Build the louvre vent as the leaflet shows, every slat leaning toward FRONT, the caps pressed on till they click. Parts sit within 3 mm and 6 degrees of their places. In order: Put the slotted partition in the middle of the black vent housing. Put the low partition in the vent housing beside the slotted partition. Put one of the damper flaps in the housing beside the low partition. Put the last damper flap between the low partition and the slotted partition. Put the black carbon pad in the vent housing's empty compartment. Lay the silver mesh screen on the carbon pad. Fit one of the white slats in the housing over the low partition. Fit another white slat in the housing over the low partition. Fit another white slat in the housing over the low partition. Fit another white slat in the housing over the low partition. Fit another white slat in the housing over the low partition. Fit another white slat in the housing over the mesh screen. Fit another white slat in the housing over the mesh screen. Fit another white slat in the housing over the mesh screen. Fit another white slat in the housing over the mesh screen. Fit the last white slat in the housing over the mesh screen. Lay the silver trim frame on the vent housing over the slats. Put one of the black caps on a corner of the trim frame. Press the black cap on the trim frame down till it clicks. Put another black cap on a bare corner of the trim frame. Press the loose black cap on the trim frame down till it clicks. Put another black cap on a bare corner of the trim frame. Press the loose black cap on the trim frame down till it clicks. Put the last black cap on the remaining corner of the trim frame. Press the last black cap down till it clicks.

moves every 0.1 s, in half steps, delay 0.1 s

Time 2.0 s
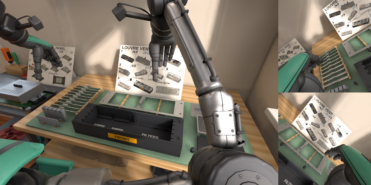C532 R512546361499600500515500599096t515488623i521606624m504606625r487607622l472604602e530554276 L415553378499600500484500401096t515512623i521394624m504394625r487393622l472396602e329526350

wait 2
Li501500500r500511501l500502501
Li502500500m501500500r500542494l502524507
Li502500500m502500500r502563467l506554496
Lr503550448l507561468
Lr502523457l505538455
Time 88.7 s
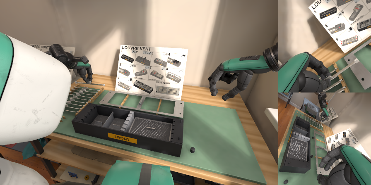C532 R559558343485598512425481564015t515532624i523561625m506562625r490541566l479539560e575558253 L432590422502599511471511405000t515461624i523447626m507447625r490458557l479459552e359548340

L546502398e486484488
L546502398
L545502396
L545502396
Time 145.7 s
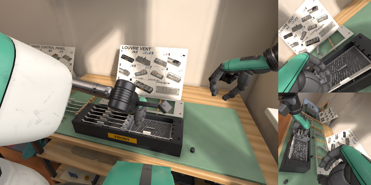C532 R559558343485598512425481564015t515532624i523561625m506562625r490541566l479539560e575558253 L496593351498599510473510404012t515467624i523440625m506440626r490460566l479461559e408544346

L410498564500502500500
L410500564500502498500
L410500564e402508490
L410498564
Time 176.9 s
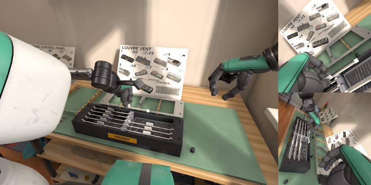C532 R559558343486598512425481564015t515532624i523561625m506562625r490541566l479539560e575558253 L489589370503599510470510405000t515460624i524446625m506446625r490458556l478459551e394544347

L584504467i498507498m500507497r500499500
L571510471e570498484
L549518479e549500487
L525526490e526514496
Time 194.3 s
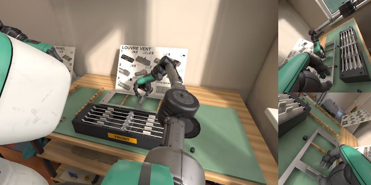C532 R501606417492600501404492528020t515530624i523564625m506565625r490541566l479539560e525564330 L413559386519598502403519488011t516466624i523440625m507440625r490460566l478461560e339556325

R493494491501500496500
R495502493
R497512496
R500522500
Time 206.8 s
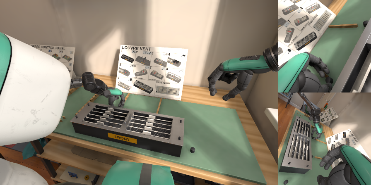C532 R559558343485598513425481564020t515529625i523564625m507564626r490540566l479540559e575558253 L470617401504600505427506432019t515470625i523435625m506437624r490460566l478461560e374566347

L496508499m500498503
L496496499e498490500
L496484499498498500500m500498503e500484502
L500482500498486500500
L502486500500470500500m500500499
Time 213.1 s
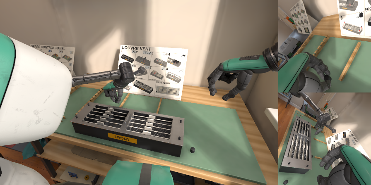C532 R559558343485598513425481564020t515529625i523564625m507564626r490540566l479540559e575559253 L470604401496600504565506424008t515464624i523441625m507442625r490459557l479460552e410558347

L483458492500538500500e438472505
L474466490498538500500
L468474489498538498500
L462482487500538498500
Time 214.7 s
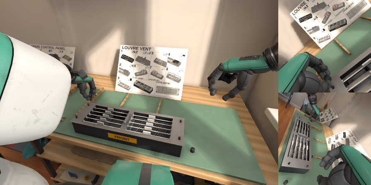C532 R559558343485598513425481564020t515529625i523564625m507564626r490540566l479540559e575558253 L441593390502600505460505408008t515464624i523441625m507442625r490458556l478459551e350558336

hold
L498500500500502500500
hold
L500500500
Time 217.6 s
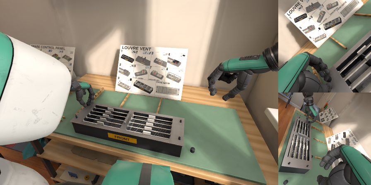C532 R559558343485598513425481564020t515529625i523564625m507564626r490540566l479540559e575558253 L438600389503600507454508411019t515470624i524436625m507436626r490459559l478460554e346560333

L500474500498500500500r500500504l500500502
L503474504492500503500r500500502l500500502
L508482513490500503500r500500502
L514492526l500500502
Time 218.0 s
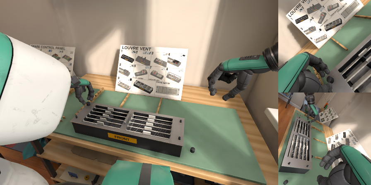C532 R559558343485598513425481564020t515529625i523564625m507564626r490540566l479540559e575558253 L438596389502600505454506411020t515471624i524436625m507435626r490460564l479461557e347559333

L514502526
L508510513
L500516502
L498520498
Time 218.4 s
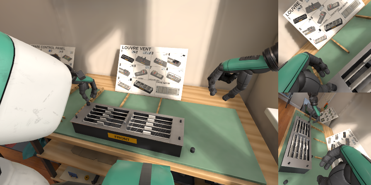C532 R559558343485598513425481564020t515529625i523564625m507564626r490540566l479540559e575558253 L441596393501600502454503411020t515471624i524436625m507435626r490460566l478461559e351558336

L498518500
hold
L500508502
L498492502
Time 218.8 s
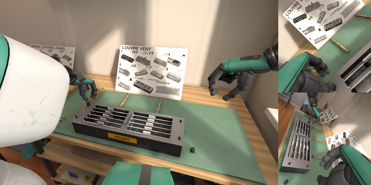C532 R559558342485598513425481564020t515529625i523564625m507564626r490540566l479540559e575558253 L441597393502600503454503411019t515470624i524436625m507435626r490460566l478461559e351559336

L495484493
L488486475e482488487
L486500472
L491516483
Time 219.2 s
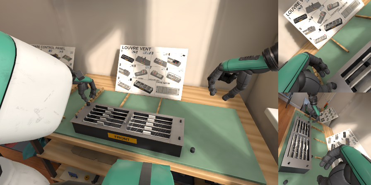C532 R559558343485598512425481564020t515529625i523564625m507564626r490540566l479540559e575558253 L440595391501600503454503411020t515471624i524436625m507435626r490460566l478461559e349558335

L497524496
L500526502
L500518502
hold
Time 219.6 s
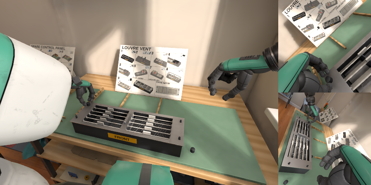C532 R559558343485598513425481564020t515529625i523564625m507564626r490540566l479540559e575558253 L438599389501600503454503411020t515471624i524436625m507435626r490460566l478461559e348559334

hold
hold
L500500500
hold
hold
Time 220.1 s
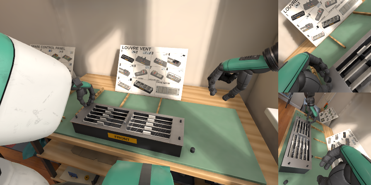C532 R559558343485598513425481564020t515529625i523564625m507564626r490540566l479540559e575558253 L438600389501600503454503411020t515471624i524436625m507435626r490460566l478461559e348560334

L500500500
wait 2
Lt500495500i500505500m500506500
hold
Lt500495500i500506500m500506500
Lt500500499i500506500m500506500
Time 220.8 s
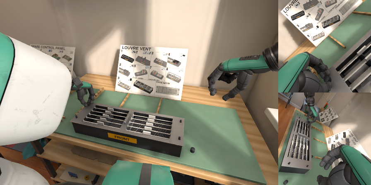C532 R559558343485598513425481564020t515529625i523564625m507564626r490540566l479540559e575558253 L439600389501600503454503411012t515468625i524441626m507441626r490460566l478461559e348560334

Li500506500m500501500
Lt500496499i500502499m499502499
Lt501489498i499502498m499504497r500500499l501500499
Lt501484496i498504498m499506497r500500497l501500497
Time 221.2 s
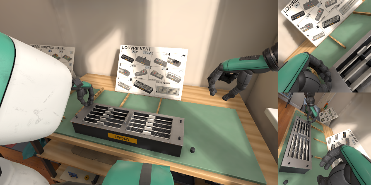C532 R559558343485598513425481564020t515529625i523564625m507564626r490540566l479540559e575558253 L439600389501600503454503411010t515468624i524444626m506442626r490460566l478461559e348560334

Lt501488497m500505498
L500494500i499505498r500500497l501500497
L500492500r500500497l501499498
L500490500i499506498l501499498
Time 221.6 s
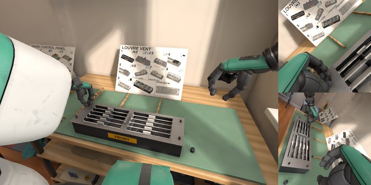C532 R559558343485598513425481564020t515529625i523564625m507564626r490540566l479540559e575558253 L438600389501600502454503411008t515466624i524443625m506443626r490460562l479461556e348560334

Lt501488496m500506497r500500497l500500498
Lt501486496i498507498m500507497l500500498
L500492500t501485495r500499497l500500498
Ll500499498
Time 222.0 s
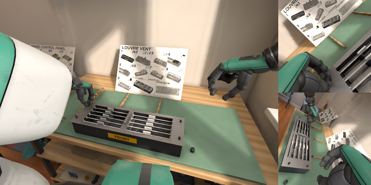C532 R559558343485598513425481564020t515529625i523564625m507564626r490540566l479540559e575558253 L438600389501600502454503411008t515466624i524443626m507443626r490460559l479460553e348560334

Li499507497
Lt500493498i499504499m500504498
Lt500500501i500499500m500500499r500501501l500501501
Lt500501500m500499500
Lt500501500i500498500m500498500
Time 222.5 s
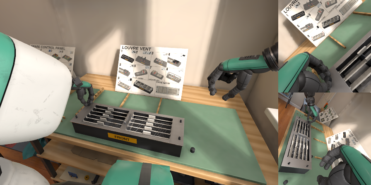C532 R559558343485598513425481564020t515529625i523564625m507564626r490540566l479540559e575558253 L438600389501600503454503411010t515467625i524442626m507442626r491459558l479460552e348560334

Lt500501499i500498500m500497500
Lt500502499i500497500m500497500
Lt500504500i500494500m500494500r500500502l500500502
Lt500502500i500496500m500496500
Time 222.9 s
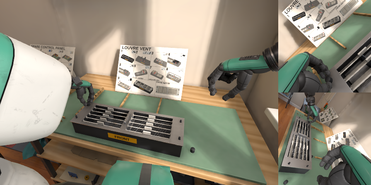C532 R559558343485598513425481564020t515529625i523564625m507564626r490540566l479540559e575558253 L438599389501600503454503411014t515469625i524440626m507439626r491460559l479461553e348559334

Lr499499504l500500504
Lr500500504
R493504505500498500500 L500492498r500500504l500500503
R482512517 L500478498
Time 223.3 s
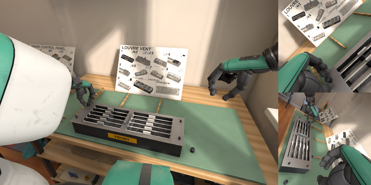C532 R559558343485598513425481564020t515529625i523564625m507564626r490540566l479540559e575558253 L438599389501600503454503411020t515471625i524436626m507435626r490460563l478461557e348559334

R470524531498496498500 L494464499502506500500r500500502l500500502
R458532543497494496500 L486456498502516498500
R447540552497492496500 L477454495501526496500l501500501
R438546562497490496500 L469454494503534495500
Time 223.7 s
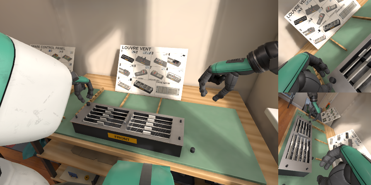C532 R553563349486598511423483562020t515529625i523564625m507564626r490540566l479540559e575559257 L437592389502600503450504414020t515471625i524436626m507435626r490460566l478461559e346558333

R435552566499490494500e500500557 L467456495503538493500
R433552567499490494500e495496561 L467456495503538493500
R435550564499490496500e491498564 L467456495503536493500
R435552566497490496500 L467456495503536493500
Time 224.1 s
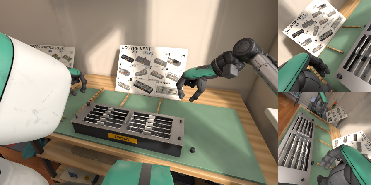C532 R539573362490599508418487556020t515529625i523564625m507564626r490540566l479540559e575559270 L431583388507600504429508430020t515471625i524436626m507435626r490460566l479461559e340558327

R435552566497492496500 L467458495503536495500e488494486
R435554566499492496500 L467458495503538495500
R444560557499492496500 L467456495503538493500
R454568545499492496500 L467458495503538493500
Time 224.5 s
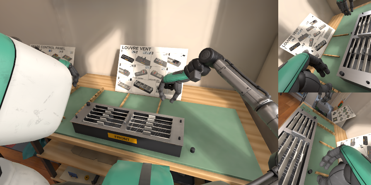C532 R525585377492600504414491550020t515529625i523564625m507564626r490540566l479540559e571560285 L424574387512599504413512451020t515471625i524436626m507435626r490460566l479461559e337557324

R470572531499492496500 L467458495505536495500
R486568514499492496500e490514518 L469456493505536495500
R497558505e495510509 L471460494503532495500
R500544500500498498500 L475466494502522498500
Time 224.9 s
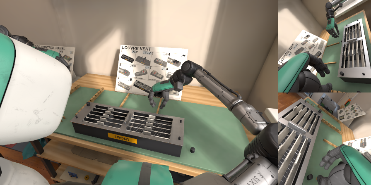C532 R518600384495600502411494545020t515529625i523564625m507564626r490540566l479540559e567564294 L417565386517598504404517477020t515471625i524436626m507435626r490460566l479461559e337557324

R500530498 L483476496500512498500
L492488499
R500502500
hold
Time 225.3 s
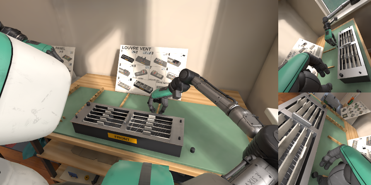C532 R518607384496600502410495544020t515529625i523564625m507564626r490540566l479540559e567565294 L413560386519598502403519488020t515471625i524436626m507435626r490460566l479461559e338556325

hold
R500512500500500502500
R500524500
R502532500
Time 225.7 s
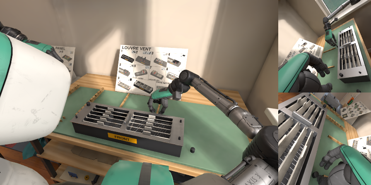C532 R518609384495600502410495544020t515529625i523564625m507564626r490540566l479540559e567566294 L413560386519598502403519488020t515471625i524436626m507435626r490460566l479461559e338556325

R502530500
R500526500
R500518500
R500512500
